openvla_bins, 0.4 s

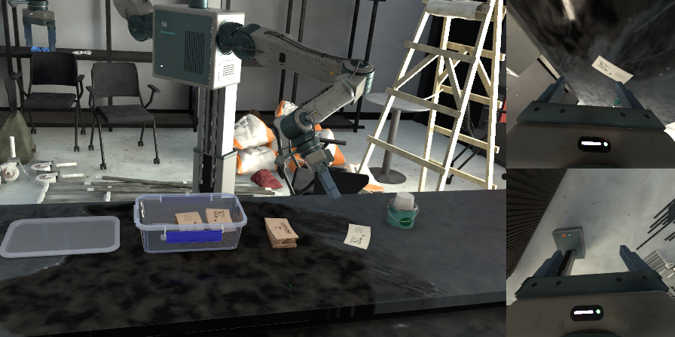R -742 -429 1730, -8 93 36, -86 -25 45, 110. L 212 67 1314, 46 89 -5, 5 3 100, 96. Camera 1639, 8 -93 -36

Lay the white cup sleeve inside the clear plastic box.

128 128 128 128 128 128 255 156 138 142 140 38 131 223
